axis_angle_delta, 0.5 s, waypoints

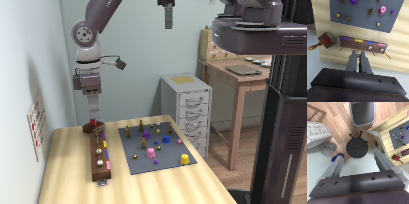R 321 -138 330, 0 0 -100, 0 100 0, 94. L 518 331 132, -1 0 -100, -33 94 0, 13. Base. Camera 285 980 431, 9 -92 -37, -100 -9 -2

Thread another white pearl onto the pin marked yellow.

right position: 0.0 0.0 0.0; rotation: 0.74 0.67 0.00 0.1
left position: 0.0 0.0 -0.6; rotation: 0.47 -0.88 0.03 0.2; gripper: 1.1
base: 0.0 0.0 0.0
